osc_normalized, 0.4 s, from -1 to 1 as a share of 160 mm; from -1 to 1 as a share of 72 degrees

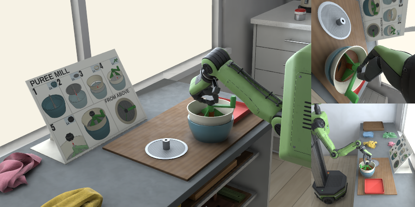R 586 -411 146, -6 -65 -75, 95 19 -24, 15, tips 17 26 124, 15 66 125, 7 45 63, -10 43 56. Base. Camera -189 808 764, 59 -70 -40, -78 -62 -5

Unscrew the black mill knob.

[-0.003, 0.004, 0.018, 0.010, 0.002, -0.014, 0.63, 0.012, -0.142, 0.038, -0.018, 0.125, 0.035, 0.000, 0.000, 0.000, 0.000, 0.000, 0.000, 0.000, 0.000, 0.000]
